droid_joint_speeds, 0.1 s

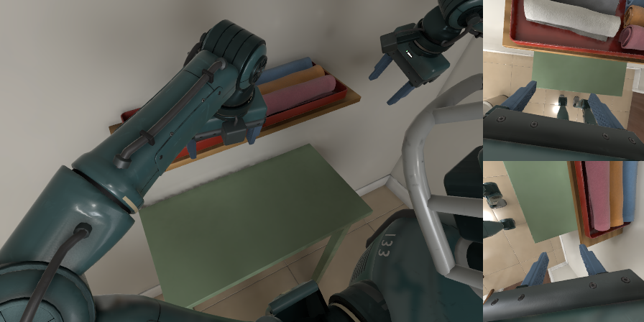R joints 134 50 -92 111 -69 100 -27, 396 -200 477, 34 -1 -94, 94 1 34, 60. L joints 152 45 -114 109 121 -89 52, 396 190 476, 30 0 -95, -10 -99 -3, 100. Torso joints 420. Base. Camera 53 316 836, 60 -29 -75, -44 -90 -1

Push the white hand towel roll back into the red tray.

done
